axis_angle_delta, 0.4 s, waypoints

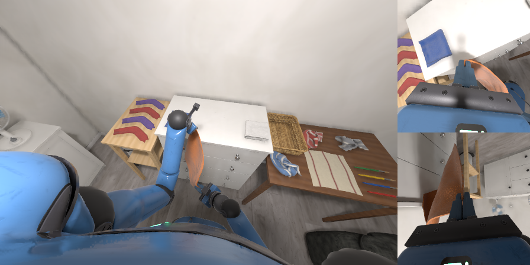R 312 60 378, 42 68 -60, -89 45 -12, 6. L 555 147 582, 59 -4 -81, -50 -80 -33, 2. Base. Head 11 52. Camera 105 15 1117, 61 12 -78, 20 -98 0

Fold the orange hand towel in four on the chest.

right position: -0.6 -5.8 4.2; rotation: -0.86 -0.45 -0.24 8.4; gripper: 0.0
left position: 0.2 0.4 0.0; rotation: 0.08 -0.24 -0.97 7.5; gripper: 0.0
base: 0.0 0.0 0.0
